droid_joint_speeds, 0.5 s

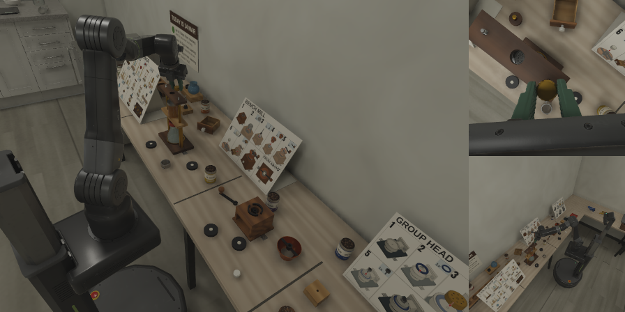R joints -41 31 72 -3 57 8, 561 333 364, 28 19 -94, 56 -83 0, 27. Torso joints 530. Base. Camera -97 -709 982, 55 54 -64, 74 -67 7

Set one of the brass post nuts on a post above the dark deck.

[0.00, 0.02, -0.03, 0.00, 0.01, 0.00, 1.00, 0.000, 0.000, 0.000, 0.000]
